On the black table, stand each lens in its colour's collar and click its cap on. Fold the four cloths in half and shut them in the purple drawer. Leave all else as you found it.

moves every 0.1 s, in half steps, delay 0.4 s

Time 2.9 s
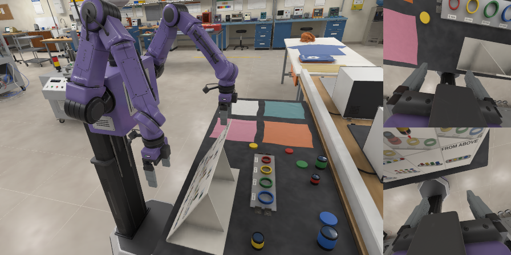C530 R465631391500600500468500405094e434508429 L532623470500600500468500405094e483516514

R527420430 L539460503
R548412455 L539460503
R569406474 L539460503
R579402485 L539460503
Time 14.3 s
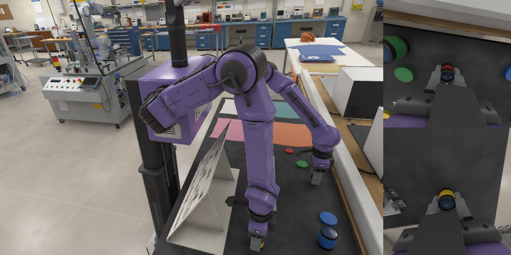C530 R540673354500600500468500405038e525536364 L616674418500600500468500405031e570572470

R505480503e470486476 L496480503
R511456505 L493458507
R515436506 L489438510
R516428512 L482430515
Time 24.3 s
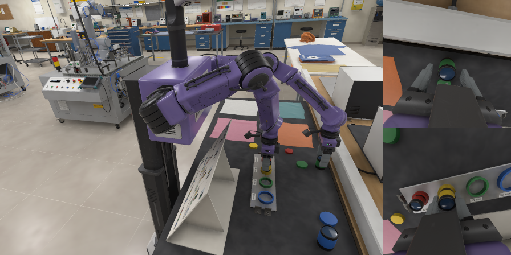C530 R572670439500600500468500405038e540548398 L634669442500600500468500405070e577568484

hold
hold
hold
R500500500500500500518 L500500500500500500494
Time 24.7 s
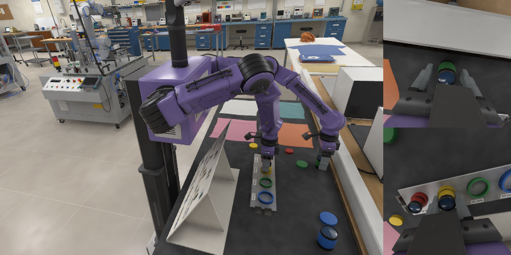C530 R572671439500600500468500405038e541551397 L634672442500600500468500405070e577571484

hold
L500498500500500500494
hold
L500500500500500500494
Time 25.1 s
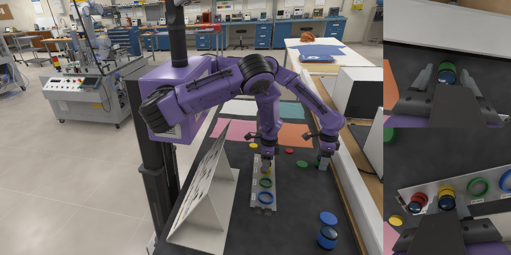C530 R572671439500600500468500405041e541551397 L634672442500600500468500405070e577572483

hold
L498500500500500500494
hold
L500498500500500500494
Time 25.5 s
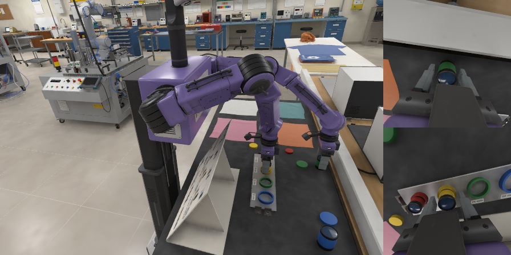C530 R572671439500600500468500405056e541551397 L634672442500600500468500405053e577572483

hold
L500500500500500500494
hold
hold
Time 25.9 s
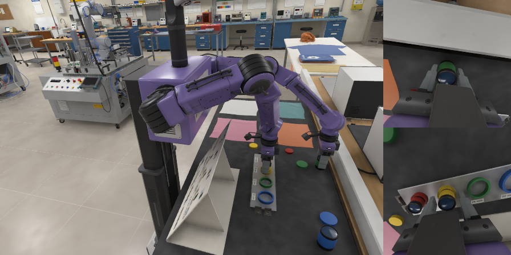C530 R572671439500600500468500405056e541551397 L634672442500600500468500405042e577572483

hold
R500472500 L498482498
R500442498 L496462499
R502418498 L496444499
R501412490500500500519e475446467 L490440497
R510432456e476458447 L466450491
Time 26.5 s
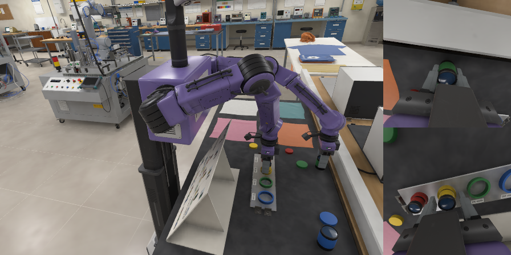C530 R572671439500600500468500405056e541551397 L634672442500600500468500405042e577572483

R521456416e480474426 L441464480
R528478383e481488410 L419478469
R532488366500500500500e480498404 L406484465
R531492360e478504402 L398490462
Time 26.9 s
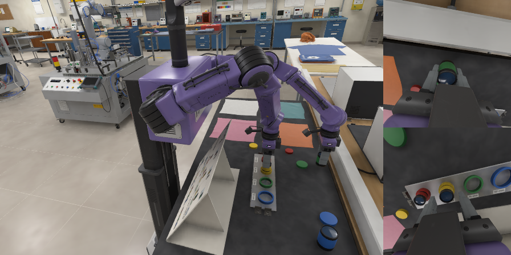C530 R572662438500600500468500405065e538544394 L634666441500600500468500405042e577566484

R533494360e475508407 L394494464
R533494360e473512409 L390496467
R533494360e472516413 L390498467
R533494360 L390498467
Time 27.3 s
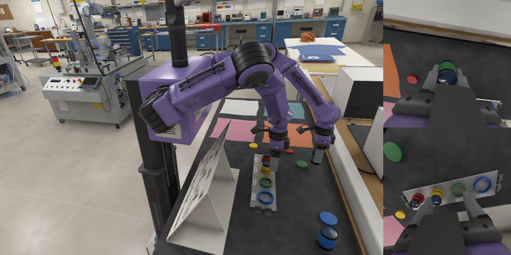C530 R576656424500600500468500405075e535541382 L624662438500600500468500405042e574555483

R533494358 L390500465e461464469
R533494358 L390500465e466472474
R533494358 L390500465e471476482
R535494360 L390498465e478482485
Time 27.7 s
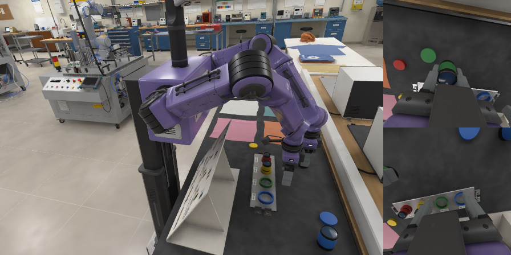C530 R581655403500600500468500405075e531542368 L608661432500600500468500405042e569547478

R535494360 L390498465e480486487
R533494360 L390498465e482490486
R532496364 L394500466e484494486
R524508398 L419508473e492504487
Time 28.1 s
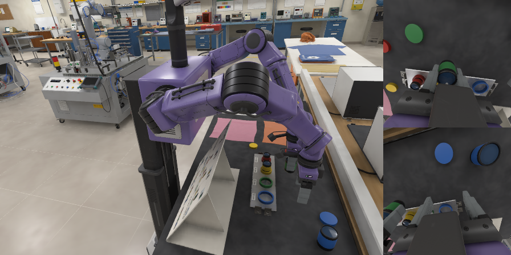C530 R586654382500600500468500405075e526546356 L591661427500600500468500405042e563542473

R517522437 L447518481e500514488
R510534470 L470526490e507522489
R508536487 L483528496e509524493
R505528493 L490522499
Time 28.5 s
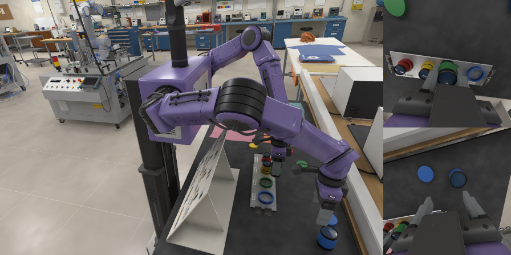C530 R591653360500600500468500405075e522551349 L574661422500600500468500405042e560540471

L494512499
hold
hold
hold
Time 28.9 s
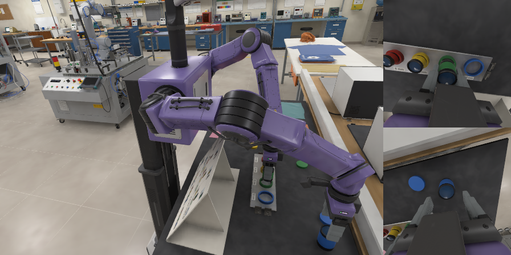C530 R593657352500600500468500405075e523556347 L567664419500600500468500405042e560542469

hold
hold
R500508502 L500502500
R500518502 L498504500e508508503
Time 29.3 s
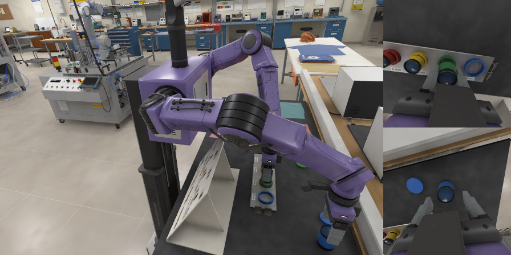C530 R594659352500600500468500405075e524558347 L567666419500600500468500405042e560544469

R500526500 L498508502e513510506
R500530500 L500510502e515514508
R500530500 L502510502e513514506
R500532500 L500510500e513514506
R500532500 L500510500e513514506
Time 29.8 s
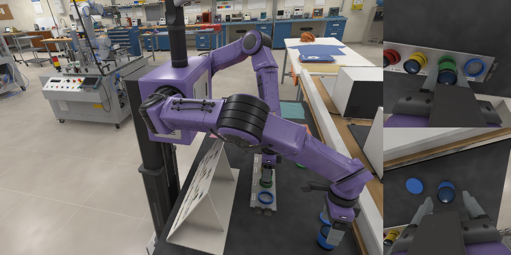C530 R594660352500600500468500405075e524558347 L567666419500600500468500405042e560544469

R500532500 L498510500e513514506
R500532500 L500510500e513516506
R500530500 L500508500e511514507
R500522500 L500506500e509510507
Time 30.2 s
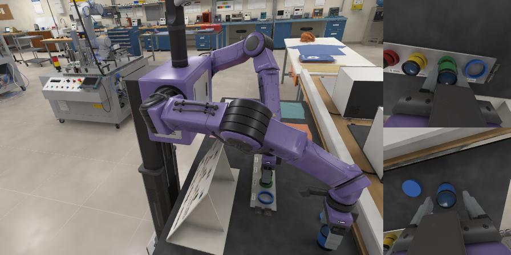C530 R594665352500600500468500405075e525561348 L567668419500600500468500405042e562546470

hold
R500504500
hold
hold
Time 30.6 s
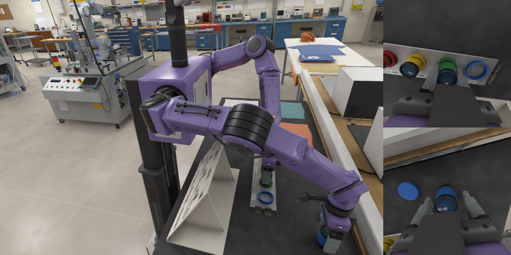C530 R594670352500600500468500405075e527564348 L567670419500600500468500405042e564548471

R500500500500500500494 L500500500500500500520
hold
hold
R500500502500500500494
hold
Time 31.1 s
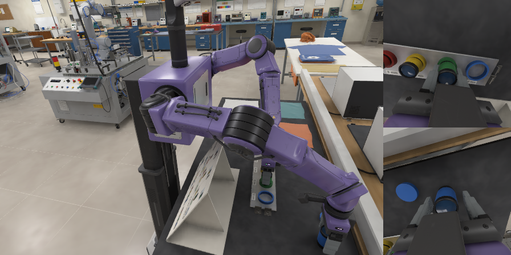C530 R594671352500600500468500405075e527565349 L567670419500600500468500405042e565549471

R498500502500500500494
hold
R500498500500500500494
hold
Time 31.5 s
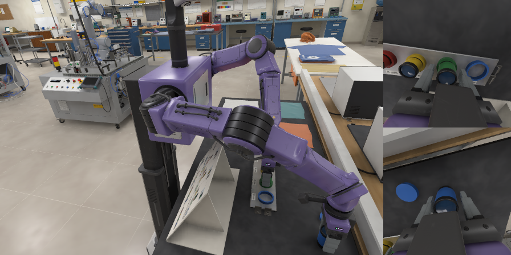C530 R594671352500600500468500405063e527566349 L567670419500600500468500405062e565549471

R500500498500500500494
hold
R498500500500500500494
hold
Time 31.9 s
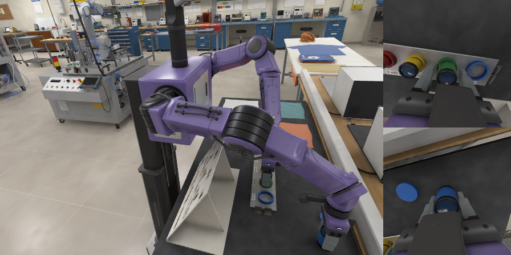C530 R594671352500600500468500405051e527565349 L567670419500600500468500405062e565549471

hold
hold
hold
R498484500 L500470500
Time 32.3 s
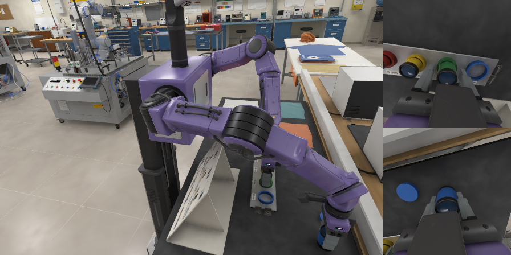C530 R594671352500600500468500405047e527565349 L567670419500600500468500405062e565549471

R498468500 L500442500
R498452502 L502416500
R495444507 L505412505e498446541
R481450525 L522434529e509458553
R468460543 L546462556e521472564
R458472558 L564486580e530484573
